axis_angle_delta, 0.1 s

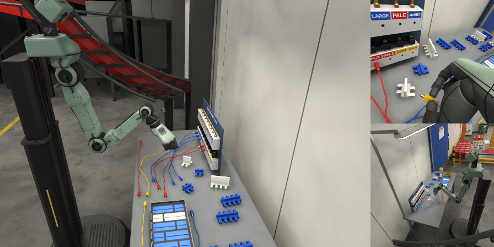R 568 -91 143, 19 30 -93, 51 -85 -17, 0, tips 23 41 129, 26 67 131, 8 54 76, -13 52 68. Base. Camera 387 -1327 885, 19 88 -43, 98 -21 1

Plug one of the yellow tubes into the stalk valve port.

position: 3.9 -5.3 -1.2; rotation: 0.00 0.00 -1.00 11.0; thumb: 0.0 1.1 -0.5; index: 0.1 -1.2 -0.7; middle: 0.0 0.0 0.0; ring: 0.0 0.0 0.0
base: 0.0 0.0 0.0
